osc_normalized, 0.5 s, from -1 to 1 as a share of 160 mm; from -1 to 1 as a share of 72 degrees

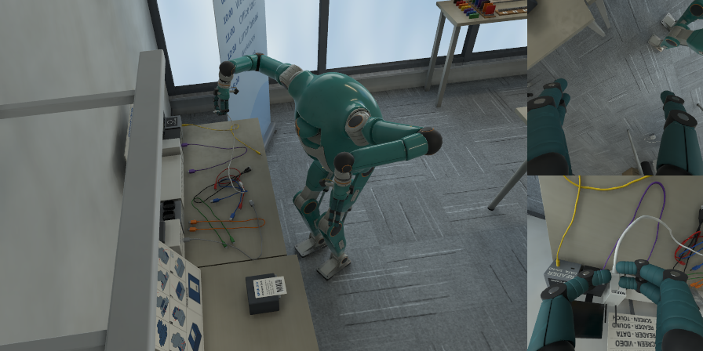R 343 -449 948, 30 -3 -95, 9 100 0, 6, tips 0 -13 130, 12 9 130, -12 11 131. L 331 423 995, 1 1 -100, -86 -51 -1, 126, tips 0 75 145, 12 -74 147, -12 -74 147. Base. Camera 1191 1276 2312, -39 -62 -69, -82 57 -5

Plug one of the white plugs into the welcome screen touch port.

[0.339, -0.303, -0.615, 0.092, 0.167, -0.199, 1.00, 0.000, 0.000, 0.000, 0.000, 0.000, 0.000, 0.000, 0.000, 0.000, 0.000, 0.000, 0.000, 0.000, 0.000, 0.000, -1.00, 0.000, 0.000, 0.000, 0.000, 0.000, 0.000, 0.000, 0.000, 0.000, 0.000, 0.000, 0.000]
